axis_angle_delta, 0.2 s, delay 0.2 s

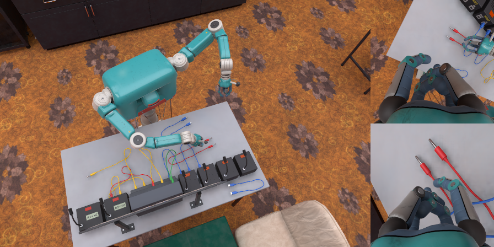R 468 166 61, 6 55 -83, -10 -83 -56, 0, tips 0 18 96, 12 0 123, 0 -16 67, -12 0 123. L 359 411 289, 37 -18 -91, 83 -38 41, 0, tips 0 -18 95, 12 0 123, 0 16 67, -12 0 123. Base. Camera 980 -331 1659, -38 27 -88, 56 83 1

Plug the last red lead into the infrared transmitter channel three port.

right position: 0.0 0.3 -0.4; rotation: 0.54 -0.56 0.63 0.1; thumb: 0.0 0.5 -1.0; index: 0.0 0.0 0.0; middle: 0.0 0.0 0.9; ring: 0.0 0.0 0.0
left position: 0.0 0.0 0.0; thumb: 0.0 -0.5 -1.0; index: 0.0 0.0 -0.1; middle: 0.0 0.0 0.8; ring: 0.1 0.0 -0.1
base: 0.0 0.0 0.0
